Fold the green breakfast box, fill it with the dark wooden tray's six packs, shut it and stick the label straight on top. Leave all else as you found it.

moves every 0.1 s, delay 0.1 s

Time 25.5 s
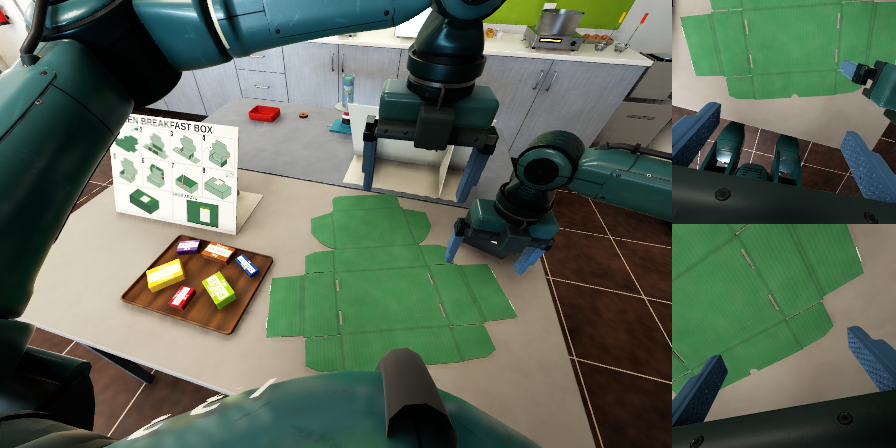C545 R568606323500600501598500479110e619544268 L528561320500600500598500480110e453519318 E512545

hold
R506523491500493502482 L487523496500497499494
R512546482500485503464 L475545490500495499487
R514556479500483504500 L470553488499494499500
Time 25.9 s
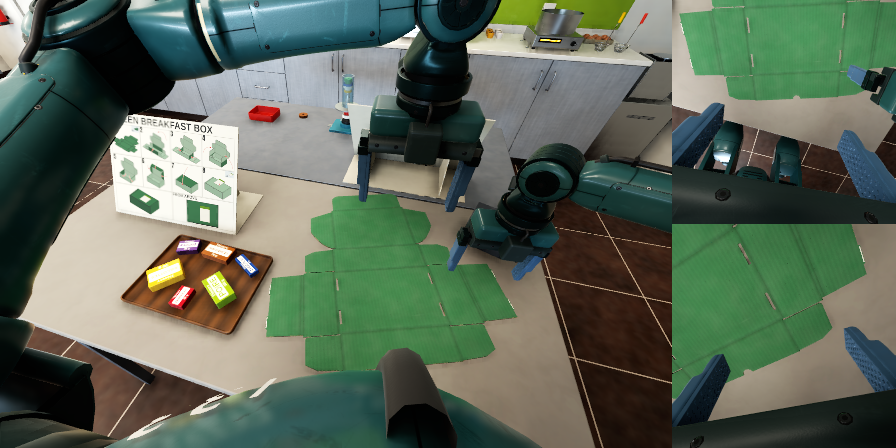C545 R571616319498600500599502490096e622549264 L523571318501600501599500484097e447524319 E512545

R513555481500484504474 L471552488499494498494
R510557485500488502500e503520490 L471553488499494498500e467524501
R506555491501494501500e497519498 L471552488500494499493
R502534496 L470552489500494499500
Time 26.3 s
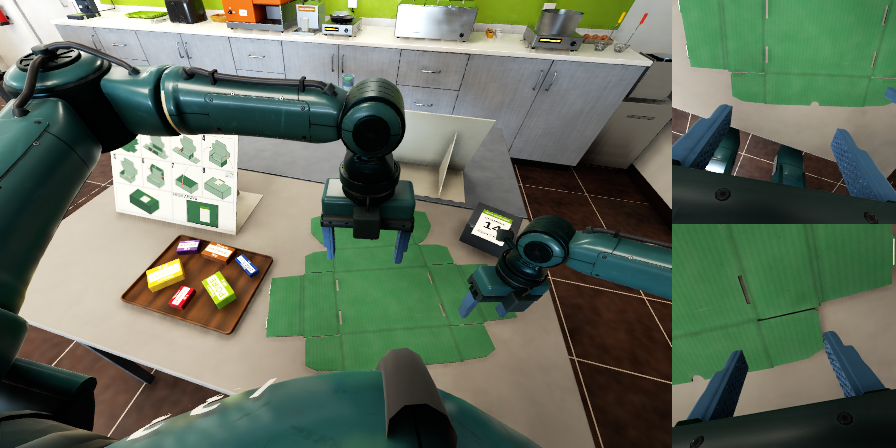C545 R574640313493600499599507507070e624558260 L510594313503600500600497493084e433534320 E512545

R501511499500499500500 L470552489499495498494
R500500501 L470551488499494498500
L471551488500494499494
L472552489500494499500
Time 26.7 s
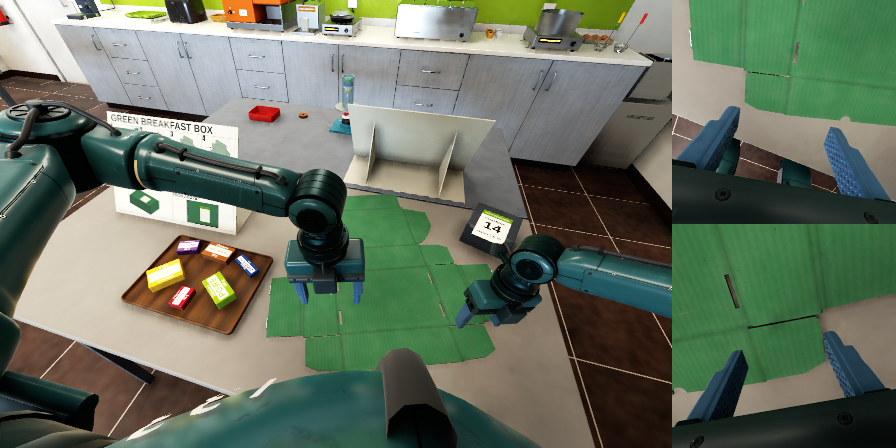C545 R575643312493600499599507508070e623559260 L497617309505600500600495502072e420547317 E512545

L474553491500495499500e478523489
L481555493500496499500
L489552496
R500500500 L495534498
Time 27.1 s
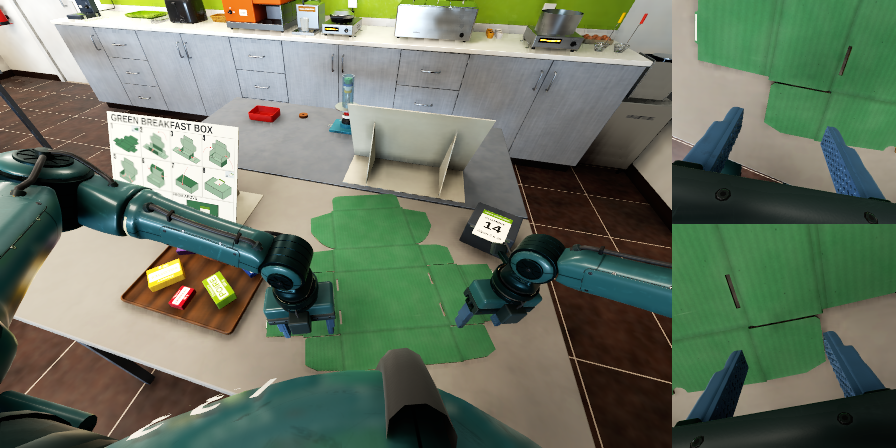C545 R575643313493600499599507508070e623559260 L489640306507600501599493508072e414559312 E512545

L499511499500500500497
hold
hold
hold
L500500501
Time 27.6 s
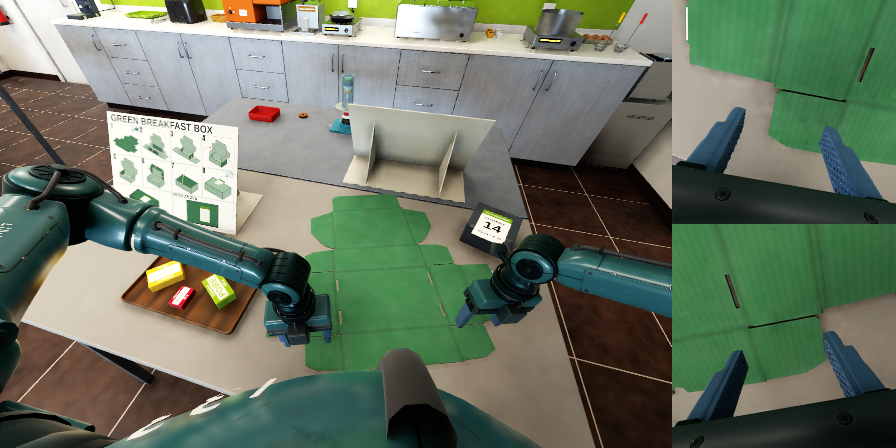C545 R575643313493600499599507508070e623559260 L488643306507600501599493508069e415560312 E512545

hold
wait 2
R506504495 L509504498
R512509491 L517508497
R510515493 L513514497
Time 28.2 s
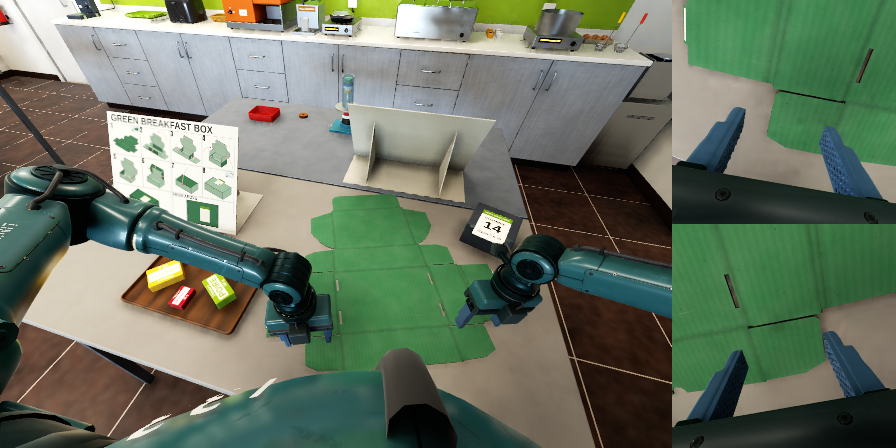C545 R576644311493600499599507508070e625559258 L491644305507600501599493508069e419562313 E512545

R504520497 L504518499
R499522500 L499521500e504508499
R500520500 L499519500
R501512500 L500511500
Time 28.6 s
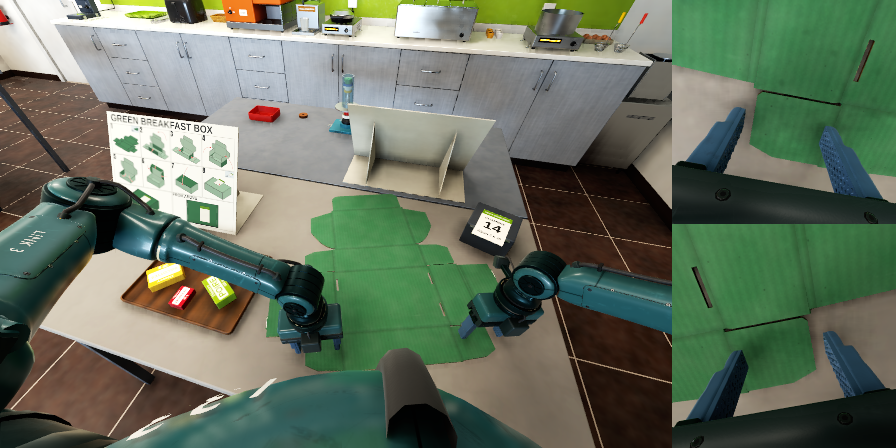C545 R578653310493600499599507508070e623563258 L493653305507600501599493508069e421566313 E512545

hold
hold
R500504499 L501504499
R498501499 L503501500
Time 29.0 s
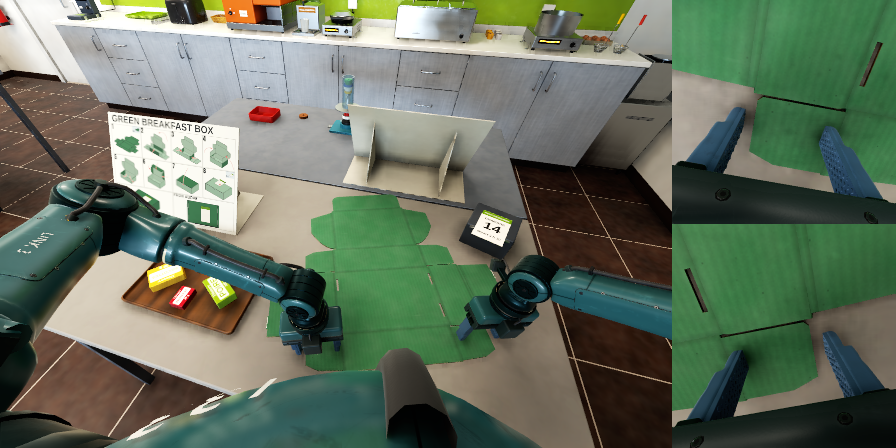C545 R578653311494600500600506508069e623564259 L493653305505600501600495508069e422567314 E512545

R494501499 L507501500
R490501499 L511501500
R490501499 L510501500
R495501499
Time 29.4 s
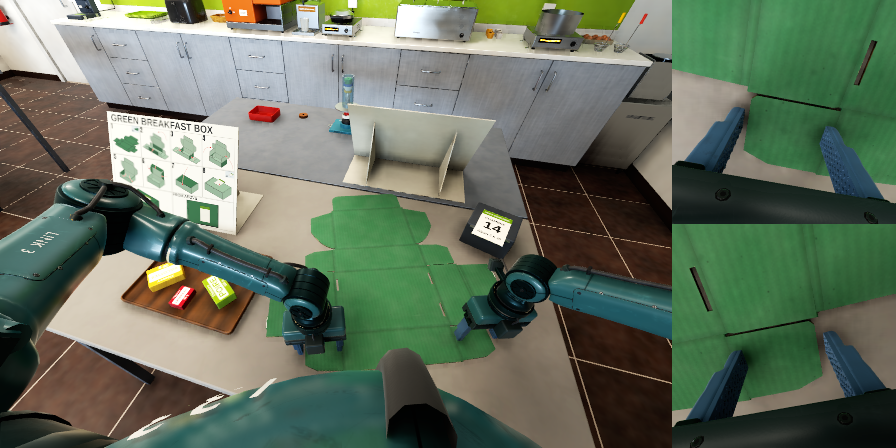C545 R576653310494600499600506508070e622564259 L495653305505600501600495508070e424567314 E512545

hold
hold
R496501492500502502500 L503500498500502497500
R495501484500504502500 L502500495500504497500
